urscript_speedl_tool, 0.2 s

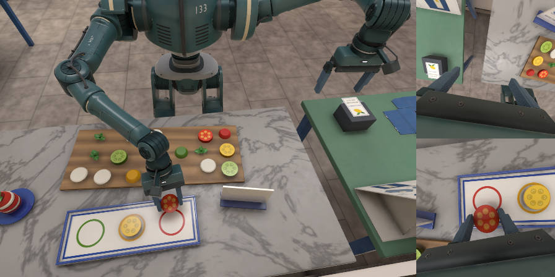R -97 668 230, 13 91 -39, -95 1 -30, 54. L 391 436 497, 0 100 0, -100 0 -6, 110. Base. Camera 1585, 2 82 58, 100 -3 0

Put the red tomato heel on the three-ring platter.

speedl(in_tool([0.039, 0.007, 0.023, 0.00, 0.00, 0.00]), a=5) # right
rq_move(131) # right
speedl(in_tool([0.000, 0.000, 0.000, 0.00, 0.00, 0.00]), a=5) # left
rq_move(0) # left
set_base([0.000, 0.000, 0.00])
